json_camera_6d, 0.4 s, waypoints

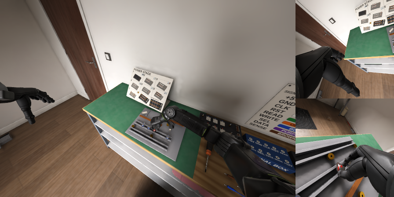R 51 215 698, 0 76 65, -100 -4 5, 6, tips 12 27 104, 13 53 105, 5 38 53, -8 34 48, -18 34 44. L -376 40 351, 0 76 65, 13 64 -75, 81, tips 13 10 103, 18 -89 104, 3 -90 105, -11 -90 102, -24 -88 86. Base. Camera 663, 0 -76 -65
{"right": {"position": [0.051, 0.215, 0.698], "rotation": [-0.064, 0.649, -0.758, -0.998, -0.039, 0.050], "gripper": 0.006, "thumb": [0.012, 0.027, 0.104], "index": [0.013, 0.053, 0.105], "middle": [0.005, 0.038, 0.053], "ring": [-0.008, 0.034, 0.048], "little": [-0.018, 0.034, 0.044]}, "left": {"position": [-0.376, 0.040, 0.351], "rotation": [0.992, -0.084, 0.098, 0.129, 0.643, -0.754], "gripper": 0.081, "thumb": [0.013, 0.010, 0.103], "index": [0.018, -0.089, 0.104], "middle": [0.003, -0.090, 0.105], "ring": [-0.011, -0.090, 0.102], "little": [-0.024, -0.088, 0.086]}, "base": [0.000, 0.000, 0.000]}

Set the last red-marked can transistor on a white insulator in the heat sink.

{"right": {"position": [0.069, 0.168, 0.657], "rotation": [-0.184, 0.640, -0.746, -0.983, -0.117, 0.143], "gripper": 0.000, "thumb": [0.013, 0.039, 0.100], "index": [0.014, 0.041, 0.101], "middle": [0.005, 0.038, 0.053], "ring": [-0.008, 0.035, 0.048], "little": [-0.018, 0.034, 0.044]}, "left": {"position": [-0.376, 0.040, 0.351], "rotation": [0.992, -0.083, 0.099, 0.129, 0.644, -0.754], "gripper": 0.081, "thumb": [0.013, 0.010, 0.103], "index": [0.018, -0.089, 0.104], "middle": [0.003, -0.090, 0.105], "ring": [-0.011, -0.090, 0.102], "little": [-0.024, -0.088, 0.086]}, "base": [0.000, 0.000, 0.000]}
